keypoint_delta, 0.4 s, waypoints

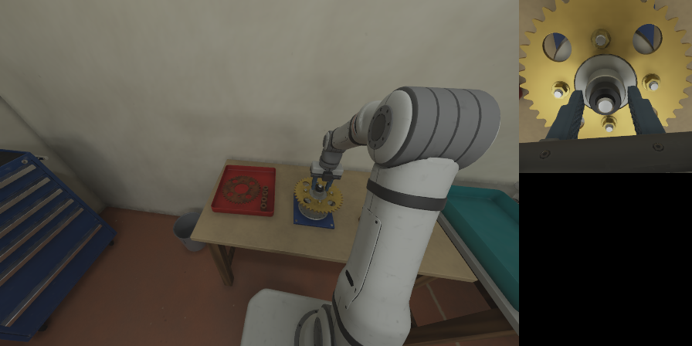R 257 537 505, 0 100 1, 99 0 -14, 46. Base. Head 10 42. Camera 703, 0 67 74, 100 0 0

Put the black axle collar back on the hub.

R500480500495500500505500500 B500500500 E499500
